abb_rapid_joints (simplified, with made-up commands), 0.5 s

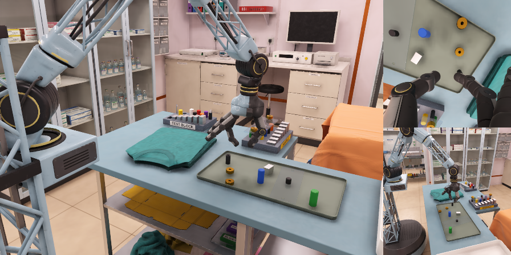R joints 48 37 14 101 -10 45 -141, 587 -406 116, -1 4 -100, -36 93 4, 29, tips 0 -27 175, 30 125 157, 0 25 178, -30 124 157. Torso joints 505. Base. Camera -392 -756 537, 81 47 -34, 50 -86 0
MoveAbsJ [48.2,36.8,13.5,101.2,-9.6,44.9,-141.4], v10, fine, tool0;
g_MoveTo 29.4;
Set_thumb [0.0,-27.3,175.5];
Set_index [30.3,124.8,156.9];
Set_middle [0.0,25.4,177.8];
Set_ring [-30.3,124.4,157.0];
Set_torso [504.7];
Set_base [0.0,0.0,0.0];

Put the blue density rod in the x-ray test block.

MoveAbsJ [54.8,39.0,10.2,99.2,-7.0,43.7,-138.9], v300, fine, tool0;
g_MoveTo 29.9;
Set_thumb [0.0,-27.8,175.6];
Set_index [30.3,125.1,156.4];
Set_middle [0.0,25.3,178.0];
Set_ring [-30.3,124.5,156.9];
